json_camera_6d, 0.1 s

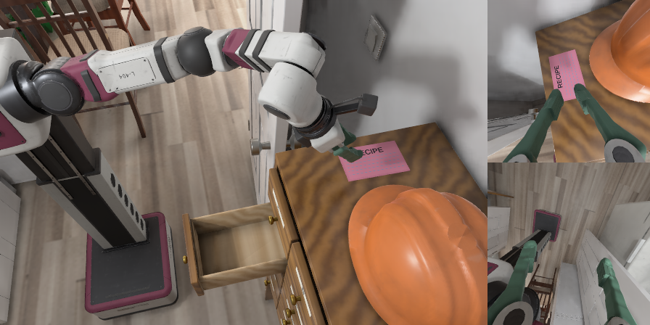R -809 90 549, 3 55 83, -98 19 -9, 100. L 194 -29 655, 64 33 69, 17 82 -55, 20. Camera 1863, -3 -55 -83
{"right": {"position": [-0.809, 0.090, 0.549], "rotation": [0.210, 0.810, -0.548, -0.977, 0.192, -0.091], "gripper": 0.100}, "left": {"position": [0.194, -0.029, 0.655], "rotation": [0.749, -0.469, -0.468, 0.171, 0.819, -0.547], "gripper": 0.020}}

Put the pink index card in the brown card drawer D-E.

{"right": {"position": [-0.809, 0.090, 0.549], "rotation": [0.210, 0.810, -0.547, -0.977, 0.191, -0.092], "gripper": 0.100}, "left": {"position": [0.207, -0.035, 0.657], "rotation": [0.730, -0.477, -0.490, 0.171, 0.821, -0.545], "gripper": 0.020}}
